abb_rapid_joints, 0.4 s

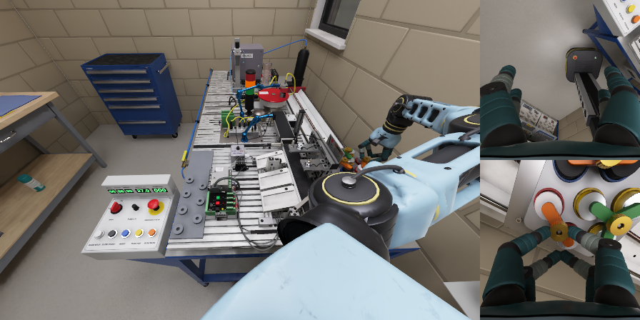R joints 67 123 -97 61 -65 73 128, 52 -764 108, 0 0 -100, 97 -23 0, 18, tips 19 -18 130, 19 16 131, -19 6 127, -19 -4 126. L joints 115 72 -86 116 -70 111 -43, 378 299 305, 0 0 -100, 0 -100 0, 112, tips 19 66 131, 19 -66 131, -19 -66 131, -19 66 131. Torso joints 749. Base. Head -46 46. Camera 107 -60 571, 49 -50 -72, -72 -70 0
T_ROB_R: MoveAbsJ [66.8,122.8,-96.8,61.2,-65.5,73.3,127.6], vmax, fine, tool0;
T_ROB_R: g_MoveTo 17.5;
T_ROB_R: Set_thumb [18.7,-17.9,130.3];
T_ROB_R: Set_index [18.6,15.9,130.9];
T_ROB_R: Set_middle [-18.6,6.1,126.7];
T_ROB_R: Set_ring [-18.6,-4.3,126.3];
T_ROB_L: MoveAbsJ [114.8,72.5,-85.9,115.7,-70.2,111.4,-42.7], vmax, fine, tool0;
T_ROB_L: g_MoveTo 111.7;
T_ROB_L: Set_thumb [18.6,66.1,131.0];
T_ROB_L: Set_index [18.6,-66.1,131.0];
T_ROB_L: Set_middle [-18.6,-66.1,131.0];
T_ROB_L: Set_ring [-18.6,66.1,131.0];
Set_torso [749.3];
Set_base [0.0,0.0,0.0];
Set_head [-45.8,45.8];

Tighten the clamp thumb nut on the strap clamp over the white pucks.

T_ROB_R: MoveAbsJ [65.1,124.3,-97.3,62.7,-63.9,72.3,156.2], vmax, fine, tool0;
T_ROB_R: g_MoveTo 4.2;
T_ROB_R: Set_thumb [18.7,-15.4,129.3];
T_ROB_R: Set_index [18.6,12.0,129.5];
T_ROB_R: Set_middle [-18.6,4.1,125.7];
T_ROB_R: Set_ring [-18.6,-2.4,125.4];
